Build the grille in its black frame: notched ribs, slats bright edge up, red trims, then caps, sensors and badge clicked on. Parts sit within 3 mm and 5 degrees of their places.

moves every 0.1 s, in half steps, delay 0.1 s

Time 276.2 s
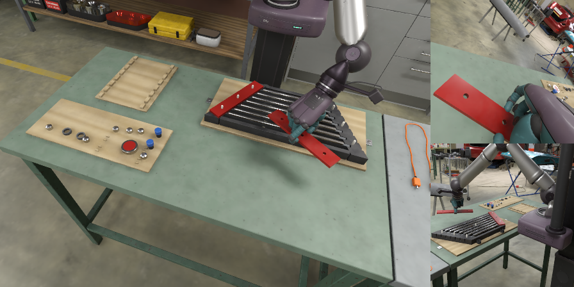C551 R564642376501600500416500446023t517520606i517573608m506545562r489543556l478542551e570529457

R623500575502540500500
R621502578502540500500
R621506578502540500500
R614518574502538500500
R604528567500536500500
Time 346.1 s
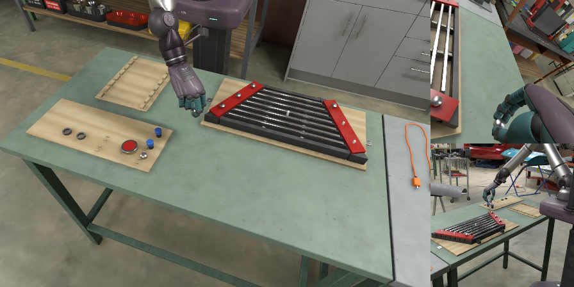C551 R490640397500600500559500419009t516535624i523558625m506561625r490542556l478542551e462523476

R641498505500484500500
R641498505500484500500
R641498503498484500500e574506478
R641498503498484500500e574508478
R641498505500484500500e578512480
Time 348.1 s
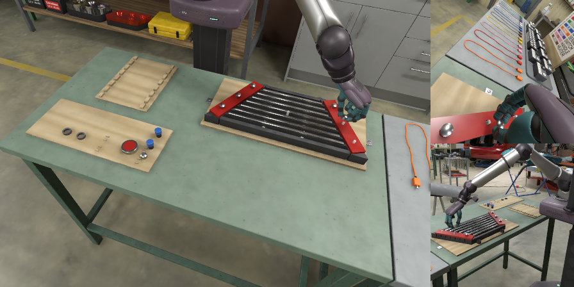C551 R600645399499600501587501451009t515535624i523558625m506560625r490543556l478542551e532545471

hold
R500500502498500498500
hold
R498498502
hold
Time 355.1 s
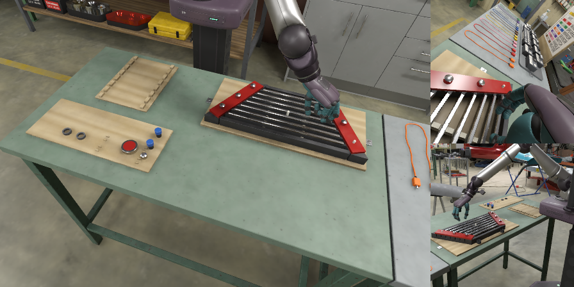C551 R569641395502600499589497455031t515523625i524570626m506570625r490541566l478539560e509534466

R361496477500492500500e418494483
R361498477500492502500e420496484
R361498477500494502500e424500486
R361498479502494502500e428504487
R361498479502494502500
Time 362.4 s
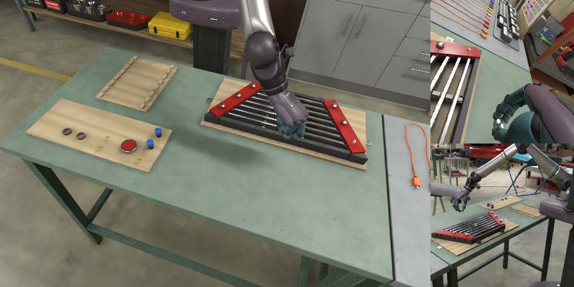C551 R554640378500600501576501435009t516536624i525558625m506560625r490543556l478542551e513539464

R642496513498512498500
R642498511498512500500e602546529
R642498511500512500500e600556530
R640504511500512500500e604570533
R634510512498512500500e600580534
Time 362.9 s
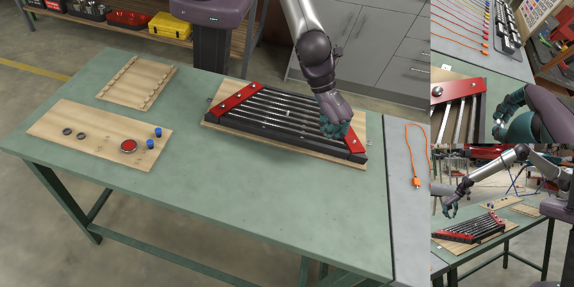C551 R584640380500600501570501429009t516536624i525558625m506560625r490543556l478542551e534548470

R616522512498510500500e586584529
R583532509e565580521
R547532507498504498500
R521520506500502498500
hold
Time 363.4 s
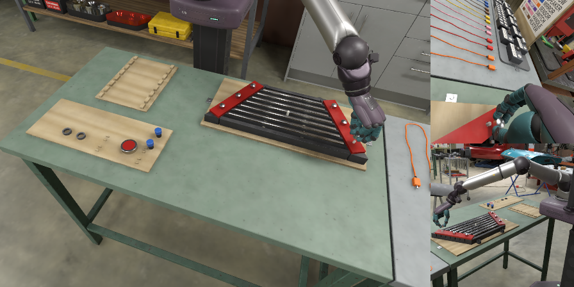C551 R603646381500600500566500425009t516536624i525558625m506560625r490543556l478542551e546561474

hold
R500500502
hold
R498498502
hold
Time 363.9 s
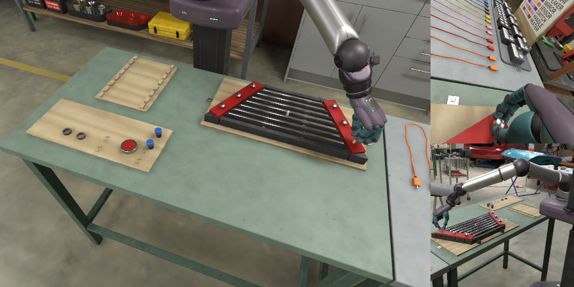C551 R604646381500600500566500425009t516536624i525558625m506560625r490543556l478542551e546562474

hold
hold
R496496502
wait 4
R498500504
R499504506
R499508508
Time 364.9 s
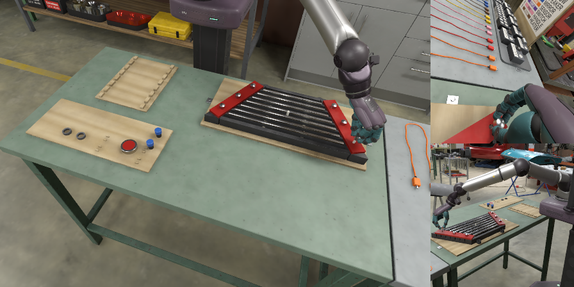C551 R603646381500600500566500425009t516536624i525558625m506560625r490543556l478542551e546562474

R499512508
R499512506
R498512504
R498512502498500500500
R498510502
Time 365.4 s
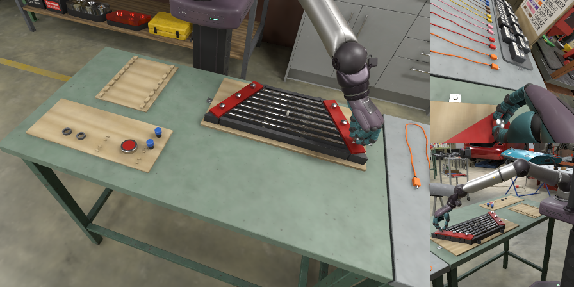C551 R603649382500600500566500425009t516536624i525558625m506560625r490543556l478542551e547563474

hold
hold
hold
hold
hold
Rt501509497i498495498m500495498
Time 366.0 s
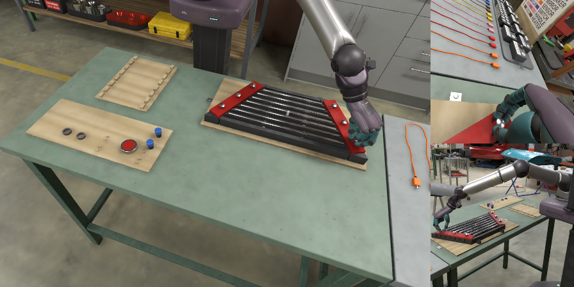C551 R603650382500600500566500425008t515536624i525558625m506560625r490543556l478542551e547563474

Rt500503499i499498499m500498499
Rt500499500i500501500m500501500
Rt500497500i501503500m500504500
Rt500495500i500507500m500506500
Rt500490500i500511500m500510500r500498503l500500503
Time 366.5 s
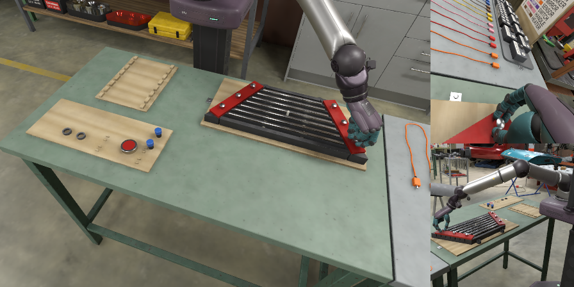C551 R603650382500600500566500425016t515532624i525561625m506564625r490543556l478542551e547563474

Rt500492500i499508500m500506500r500498506l500499504
Rt500495500m500502500r500499504l501498506
Rt500499500r500500502l501499503
Rr500500502l500500502
R496494504l500500502
R496482504r500500502
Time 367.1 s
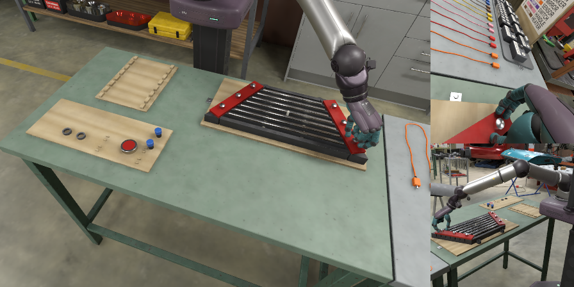C551 R603650382500600500566500425030t515524624i524569625m506569625r490541562l478540557e547563474

R492470505r500500502
R481472510r500500502
R469484515r500500502l501499501
R469504515
R477520510r500500501
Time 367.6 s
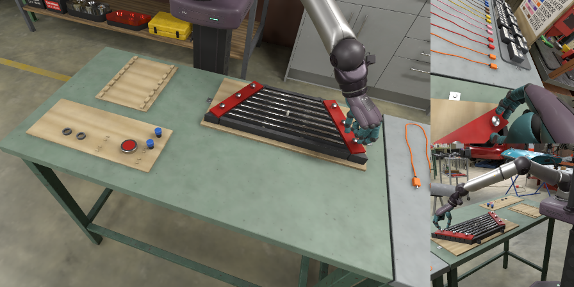C551 R600646383500600500566500425030t515525624i524569625m506569625r490541565l479539559e546557476

R487528507
R491532507502500502500
R492532505i500498500
hold
hold
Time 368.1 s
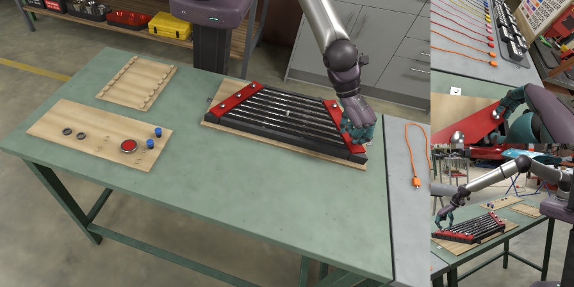C551 R599648383502600498566498425030t515525624i524570625m506569625r490541566l479539559e545557475

hold
R491522509t500498500i499500501m500502500
R485504508t500497500i499501501m500503500
R473484507i499502501
R438472505i499501501
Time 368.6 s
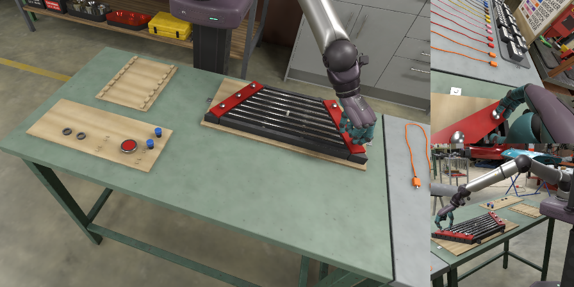C551 R598648384501600499566499425036t515522624i524574626m506572625r490541566l479539559e545556475

R400468501e449434491
R371470502i500498500
R360482503
R356490503
R356494503
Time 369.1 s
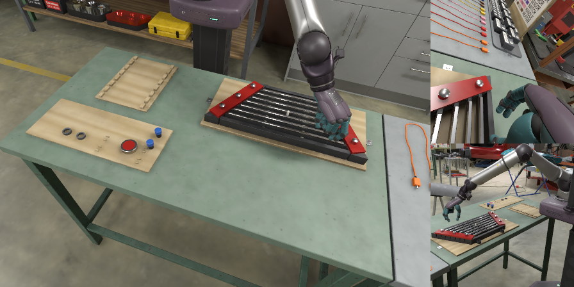C551 R574643383500600500566500424035t515522624i523572626m506572625r490541566l479539559e531542472

R355494501e409456475
R355494501502500502500e407462476
R355496501
R353496501
R353496501
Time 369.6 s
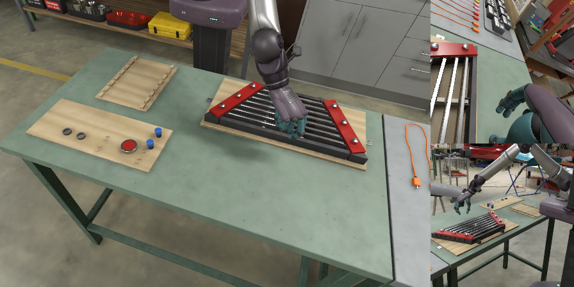C551 R544643382499600501566501425035t515522624i523572626m506572625r490541566l479539559e512533467

R353494501
R355496501
R355496501e421492490
R353496501e423496490
R353496501e425500492
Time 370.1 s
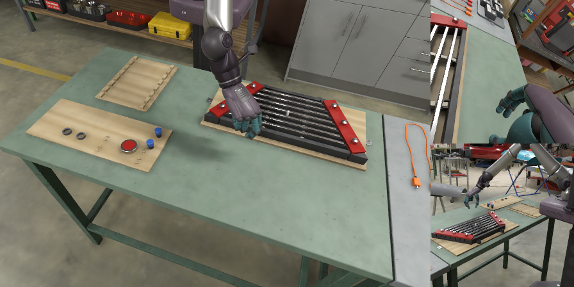C551 R514642382499600501566501425035t515522624i523572626m506572625r490541566l479539559e495530465

R353496501e429502491
R353496501500500502500e433508491
R353496501e435510491
R353496501e435516491
R353498501502500500500e434520489
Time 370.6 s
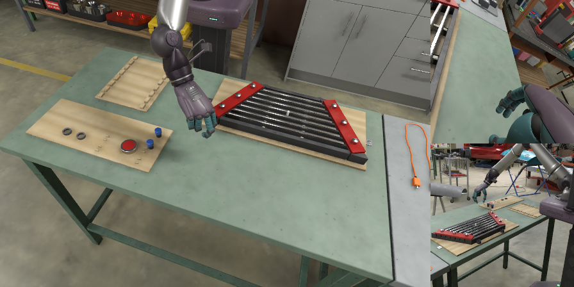C551 R484641381499600501566502425035t515522624i523572626m506572625r490541566l479539559e481531464

R355500501e434526487
R359506501e434532485
R369516502e436538485
R396526503e446540484
R428534504e460538484
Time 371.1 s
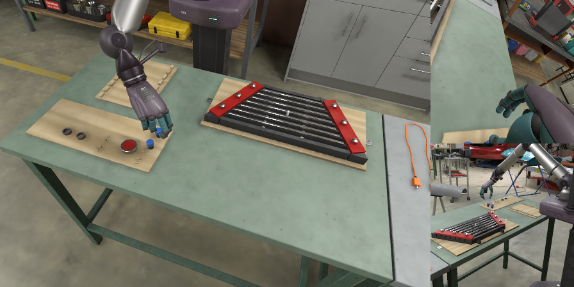C551 R456644380499600502566502425035t515522624i523572626m506572625r490541566l479539559e467538461

R460526504e477526488
R482514502e489516493
Re496506498
hold
hold
hold
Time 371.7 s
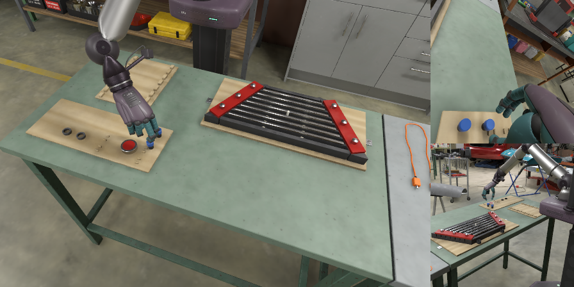C551 R451647381499600502566502425035t515522624i523572626m506572625r490541566l479539559e464541459

hold
R500500502
R502500502
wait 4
R502512500498500500500
R504528500498500498500
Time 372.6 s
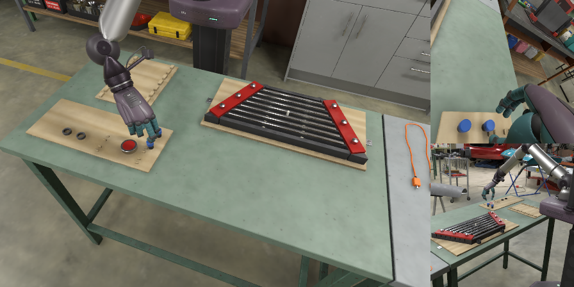C551 R452648380499600502566502425035t515522624i523572626m506572625r490541566l479539559e464541459

R504542500496500498500
R504546500
R502542500498500498500
R500532500
R498520502
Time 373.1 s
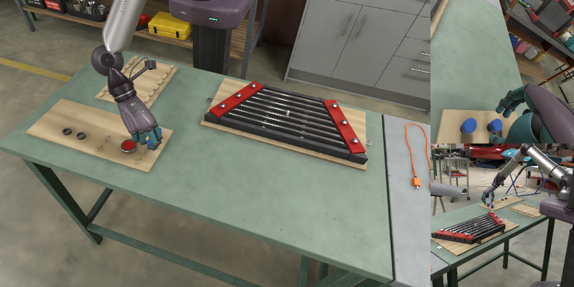C551 R453656380500600500566500425035t515522624i523572626m506572625r490541566l479539559e462546457

hold
hold
hold
hold
Rt500505500i500493499m500495500
R500500504
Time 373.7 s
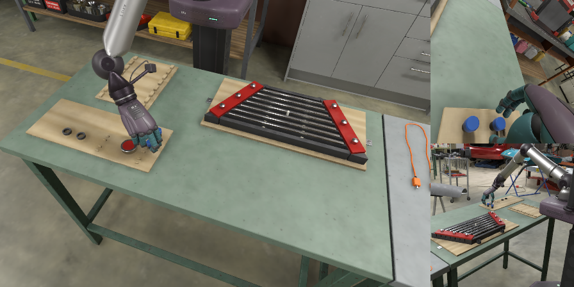C551 R453658380500600500566500425033t515523624i523570626m506571625r490541566l479539559e462547456

Ri500494499
Rt500504500i500495500m500495500
R500498502t500504500
Rt500504500i500496500m500495500
Rt500504500i500495500m500495500
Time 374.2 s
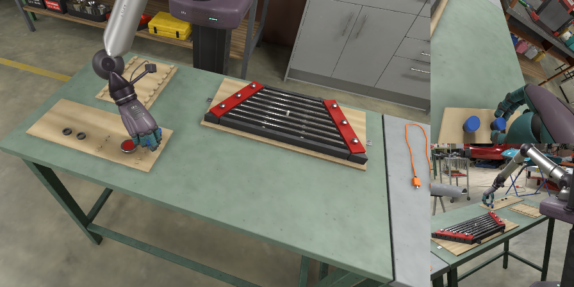C551 R453658380500600500566500425018t515529624i524562625m506563625r490541566l479539559e462547456

Rt500504500m500495500
Rt500499500i500495500m500499500
Rt500505498i500498499m500498499
R498488502t501516495i499495498m500494497r500500498l500500498
R498470502t502524491i498492496m499490495r500500497
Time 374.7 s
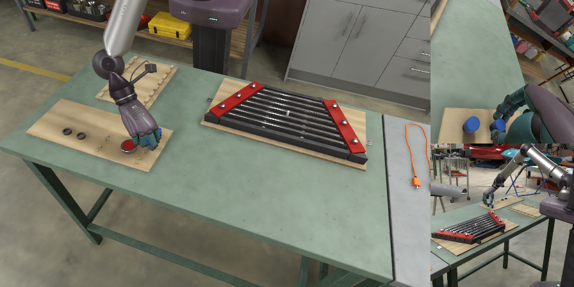C551 R453658380500600500566500425013t515531624i524558625m506561625r490541565l479539559e462547456

R502442504t502518494i498493497m499492496l501500497
R507412505i498491497m500491496r500500497e515450527
R528400513500496500500r500500497l501501497
R561406526500490500500t501517495
R595430538500484500500t501518494r500500497l500500498
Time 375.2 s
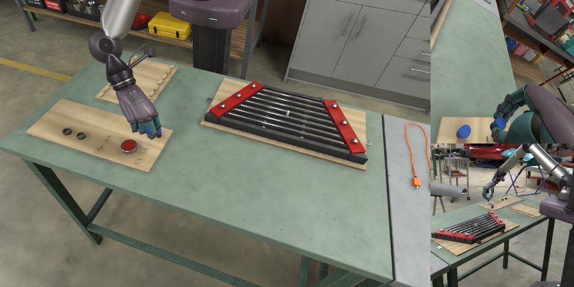C551 R457642381500600500567500426012t516533624i524558625m507560625r490540560l479540555e466536462

R616456546500480500500i498490496m499490496l500500498
R626476551500480498500t502519493r500501497l500500498
R630490553500478498500t502520493l500501498
R632496554500478500500t502521492i498490496m500490495
R634498554500478500500i498489496m500489495r499501499l500501499
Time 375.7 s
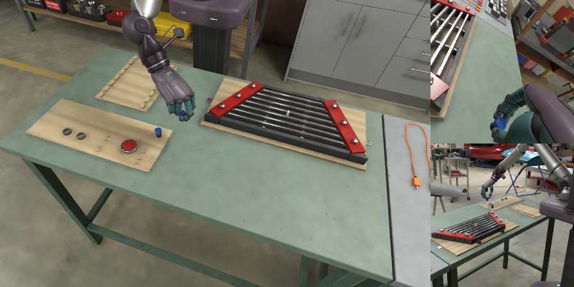C551 R482637391500600500577500436011t515533624i524558625m506560625r491541557l479540552e477526469

R632498554500478500500l500501499e539474524
R632498554500478500500e537478522
R632496554500478500500t502522492r500501499
R632496554502480498500
R632496554500480498500t502523491i498488495
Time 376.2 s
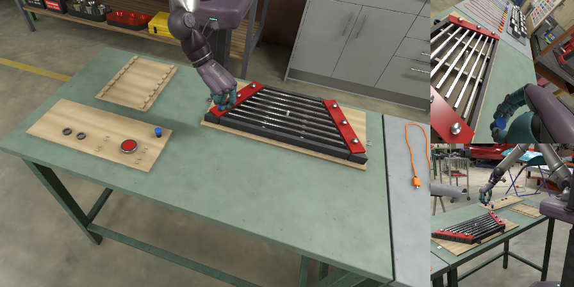C551 R510636402500600500586500449011t515533624i524558625m507560625r490542556l478541551e485521474

R632498554500478498500m499488494
R632498554500478500500
R632498554500478500500
R632498554500478500500
R632498554500478500500e545500507
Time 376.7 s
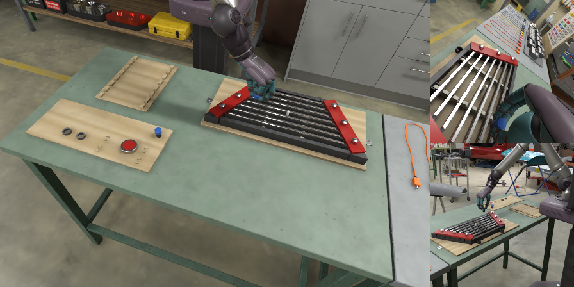C551 R537636413500600500593500463011t515533624i525557625m506560625r490543556l478541551e495519477

R630498553500480500500
R632498554500480498500
R632498554500478498500
R632498554500478498500
R632500552498478500500
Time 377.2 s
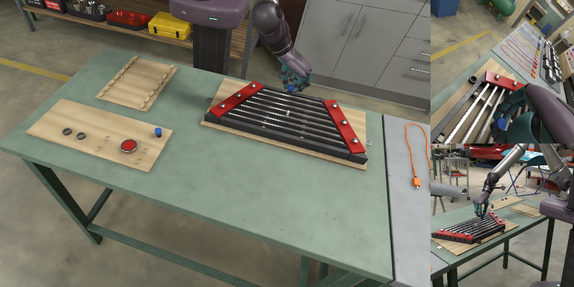C551 R565636424500600500597500478011t515533624i525557625m506560625r490543556l478541551e506520479

R632504552498480500500
R626518553500480500500
R616536548500482498500
R589552539500486498500e550548477
R555558524e533546468
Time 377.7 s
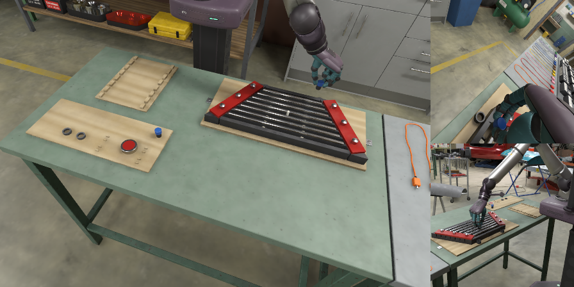C551 R590642434500600500600500491011t515533624i525557625m506560625r490543556l478541551e520527478

R526548513500496500500e517536472
R509528507
hold
Rt503523491
R498500502
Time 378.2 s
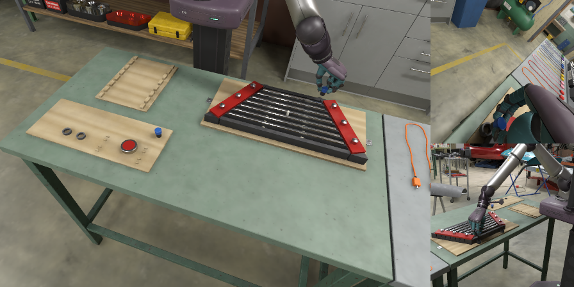C551 R593648435500600500600500493011t515533624i525557625m506560625r490543556l478541551e522531475

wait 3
R498500502
R500506502
R500510504
R500512504
R498512502
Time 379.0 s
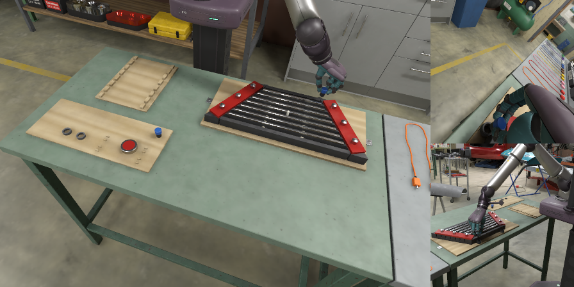C551 R593649435500600500600500493011t515533624i525557625m506560625r490543556l478541551e522532474

R498514502
R498514502
R498514504
R498512504
R498512504
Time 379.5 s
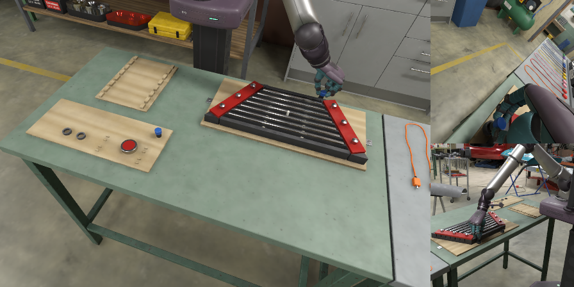C551 R593652435500600500600500493011t515533624i525557625m506560625r490543556l478541551e522534472

R498512502
R500514502
R500514502
R498514502
R498514502
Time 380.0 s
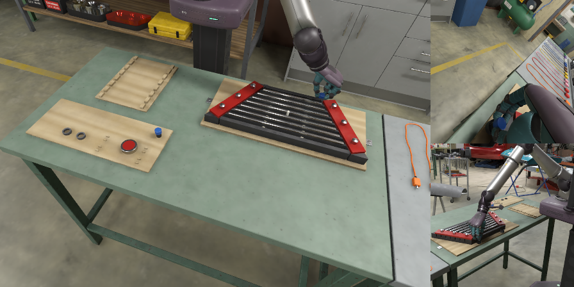C551 R593656435500600500600500493011t515533624i525557625m506560625r490543556l478541551e522536471

R498512502
R498512502
R498516502
R498520502
hold
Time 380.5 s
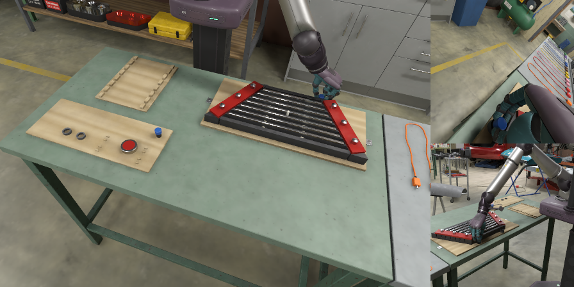C551 R593657435501600500600499493010t516533624i524557624m506559624r490543556l478541551e522537469

hold
R500500502500500500500
R498498502
R498500502
hold
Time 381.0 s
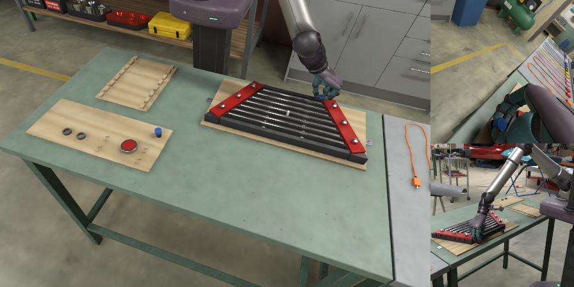C551 R593657435501600500600499493011t516532624i524557624m506559624r490543556l478541551e523537470

hold
hold
R498498502
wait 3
Rt502522492i497491497m499490496
Rt501510497i499496498m500495498
Rt500499500i501500500m500501500
Rt500497500i501502500m500502500
Rt500496500i500504500m500504500
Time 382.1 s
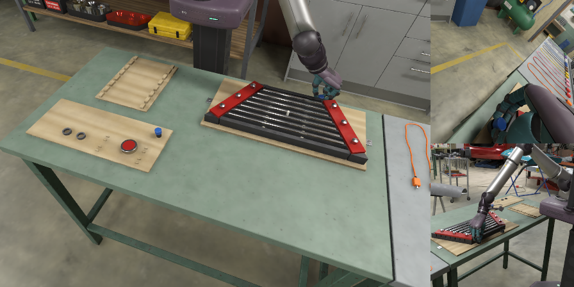C551 R593657435501600500600499493014t516530624i525558625m506561625r490543556l478541551e522537470

Rt500496500i500504500m500504500
Ri500503500
Rt500499500i500504500r500499502l500499501
hold
R498482502l500500501
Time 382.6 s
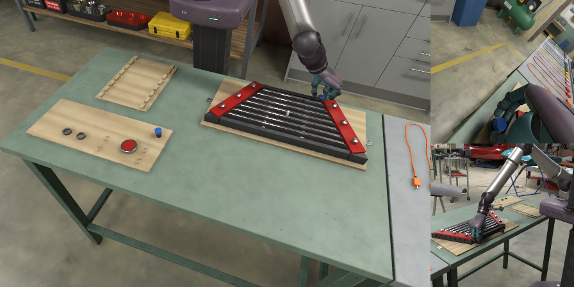C551 R593657435501600500600499493022t516527624i525564625m506565625r490542557l478541552e522537470

R498460502500500502500
R484432500500502502500
R465414494500504500500m500501500r500500502l501499502
R432420483500510500500i499501500r500499504l501498503
R403438472500516500500i499501501l500499502
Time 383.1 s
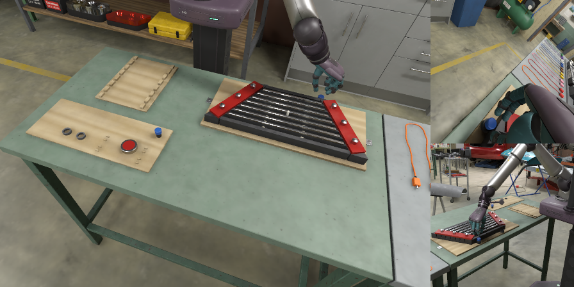C551 R589645434500600500600500490023t516527624i525565625m506566625r490541560l479540554e519528477

R382462466500520500500i499501501m500501501r500500504l501498503e433460511
R373480463500520500500r500501503l501499503e430470499
R369492462500522502500r500500502e431478495
R367496462500522502500r500500502e435482495
R367498462500522502500l500500501
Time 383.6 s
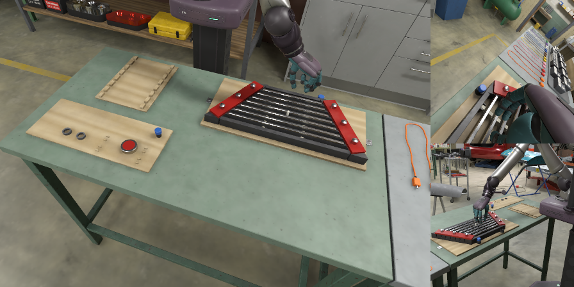C551 R563640425500600500597500476025t516527624i524566626m506567626r490541564l479538558e505521477

R367498464500522500500l500500501
R367498464500520500500r500499501
R367498462500520500500l500501501
R367498462500522500500
R367498462500522500500
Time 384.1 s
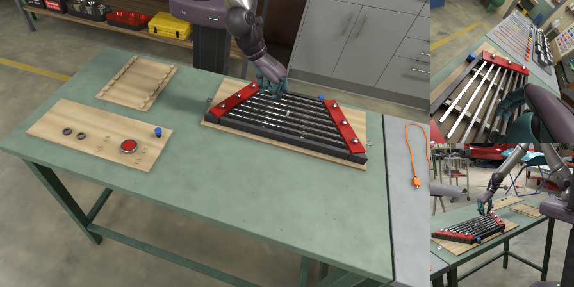C551 R536640417500600500592500461025t516527624i524566626m506567626r490540566l479539559e494519477

R367498462500522500500
R367498462500522502500
R367498462500522502500
R367498464500522500500e453508491
R365498464500522500500e450512487
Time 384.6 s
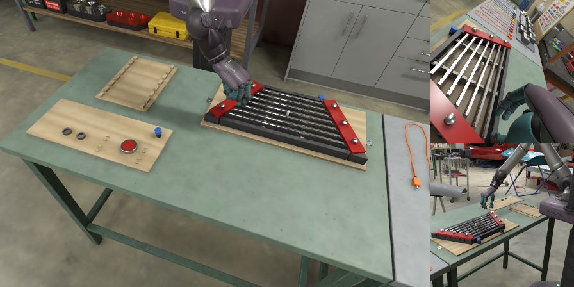C551 R509640408500600500585500447025t516527624i524566626m506567626r490540566l479539559e485520475

R365498462500522500500
R367498462500522500500
R367498462498520500500
R369500464500520500500
R367500462500522502500
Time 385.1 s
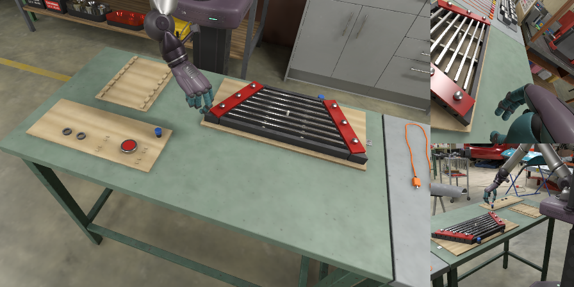C551 R482640399500600500576500435025t516527624i524566626m506567626r490540566l479539559e475523472

R371508463500522502500
R378514465498520500500
R401526472498516500500e453540475
R428534482500512500500e459538478
R459528490e474528483
